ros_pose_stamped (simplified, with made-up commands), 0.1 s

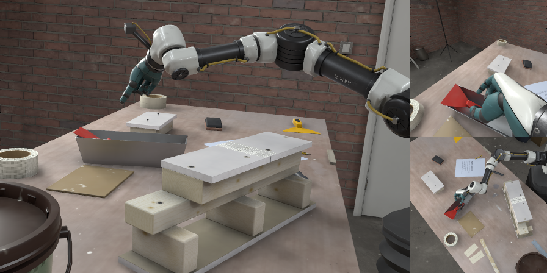R 436 -791 198, 46 -24 -85, -48 -88 -1, 19, tips 15 23 124, 15 70 125, 7 43 74, -10 40 66, -21 39 59. Camera 957 383 416, -54 -80 -24, -83 55 6
pose: {position: {x: 0.4359, y: -0.7912, z: 0.1976}, orientation: {x: 0.933, y: -0.237, z: 0.265, w: 0.063}}
gripper: {position: 0.0190}
thumb: {thumb_x: 0.0150, thumb_y: 0.0229, thumb_z: 0.1242}
index: {index_x: 0.0151, index_y: 0.0704, index_z: 0.1253}
middle: {middle_x: 0.0065, middle_y: 0.0433, middle_z: 0.0741}
ring: {ring_x: -0.0097, ring_y: 0.0403, ring_z: 0.0656}
little: {little_x: -0.0214, little_y: 0.0388, little_z: 0.0591}

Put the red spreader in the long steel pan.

finished: true
